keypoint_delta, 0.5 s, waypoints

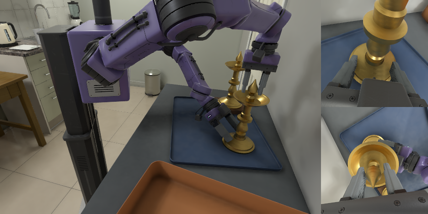R 308 263 576, 0 100 0, -93 0 38, 39. L 291 461 592, 58 58 -58, -71 1 -70, 72. Base. Camera 1351, 0 50 87, 100 -1 0

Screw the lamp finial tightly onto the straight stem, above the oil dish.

R502501500486500564514500434 L502505499502502504495502498 B500500500
